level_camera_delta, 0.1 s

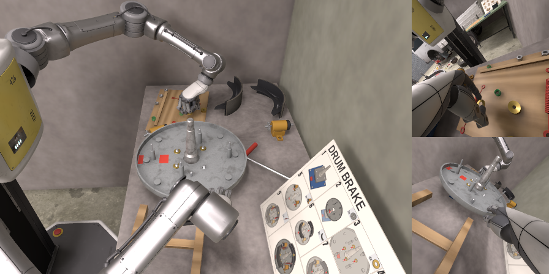R 21 724 469, 0 100 1, 13 -1 99, 39, tips 31 105 101, 29 155 105, 4 166 110, -19 156 105. L -63 762 1043, 0 100 0, 86 0 51, 5, tips 17 -36 122, 18 -69 124, 7 -47 71, -11 -45 63. Base. Camera 804, 0 65 76, 100 0 0

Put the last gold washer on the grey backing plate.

R500500500500500500499t500500500i500500500m500499501r500500501 L525462468500492500495t500496498i501505498m500500499r500500499 B500500500
